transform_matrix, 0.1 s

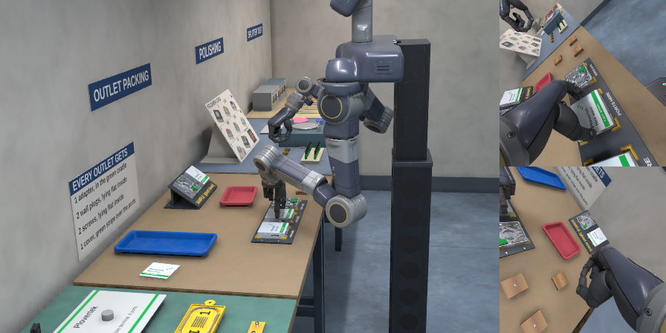R 346 -397 171, 1 0 -100, 87 49 0, 0, tips 17 39 106, 19 51 107, 6 43 69, -10 41 61, -21 40 55. L 299 -37 38, 0 -1 -100, -1 100 -1, 73, tips 14 -4 125, 23 -92 126, 6 -92 125, -10 -40 64, -22 -39 57. Base. Camera -10 1887 756, 20 -94 -28, -98 -19 -4
right matrix: -0.486 0.874 0.005 0.346 0.874 0.486 -0.003 -0.397 -0.006 0.003 -1.000 0.171; gripper: 0.000; thumb: 0.017 0.039 0.106; index: 0.019 0.051 0.107; middle: 0.006 0.043 0.069; ring: -0.010 0.041 0.061; little: -0.021 0.040 0.055
left matrix: -1.000 -0.014 0.002 0.299 -0.014 1.000 -0.006 -0.037 -0.002 -0.006 -1.000 0.038; gripper: 0.073; thumb: 0.014 -0.004 0.125; index: 0.023 -0.092 0.126; middle: 0.006 -0.092 0.125; ring: -0.010 -0.040 0.064; little: -0.022 -0.039 0.057
base: 0.000 0.000 0.000

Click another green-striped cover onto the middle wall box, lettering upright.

right matrix: -0.486 0.874 0.005 0.346 0.874 0.486 -0.003 -0.398 -0.005 0.003 -1.000 0.170; thumb: 0.017 0.041 0.105; index: 0.019 0.050 0.106; ring: -0.010 0.042 0.061
left matrix: -1.000 -0.015 0.000 0.299 -0.015 1.000 -0.001 -0.037 0.000 -0.001 -1.000 0.036; gripper: 0.081; thumb: 0.015 0.002 0.124; index: 0.023 -0.096 0.125; middle: 0.006 -0.093 0.125; ring: -0.010 -0.040 0.065; little: -0.021 -0.040 0.059
